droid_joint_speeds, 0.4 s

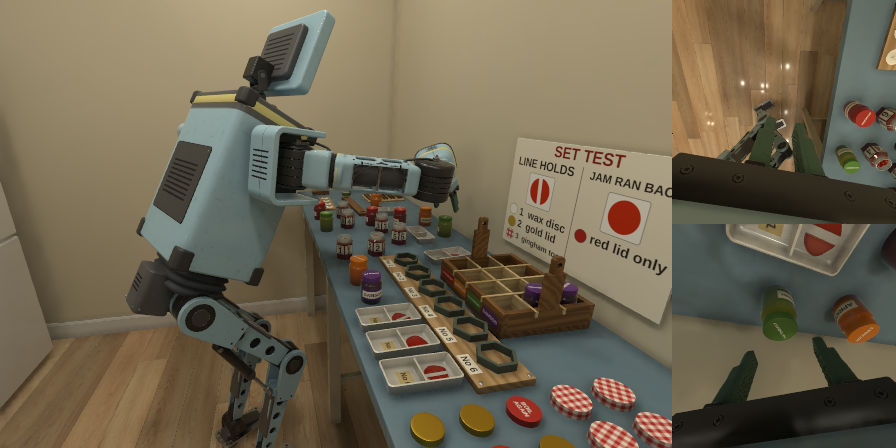R joints 110 45 -80 86 -117 70 42, 683 -295 113, 50 0 -87, -1 100 -1, 68. L joints 121 75 -65 137 110 -107 114, 329 312 224, -1 0 -100, 75 -66 -1, 22. Torso joints 370. Base. Camera -410 -960 460, 62 72 -32, 76 -65 -1

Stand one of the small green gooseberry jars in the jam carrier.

[-0.12, -0.02, -0.02, -0.03, -0.08, -0.12, 0.02, 0.38, 0.00, 0.00, 0.00, 0.00, 0.00, 0.00, 0.00, 0.80, 0.000, 0.000, 0.000, 0.000]
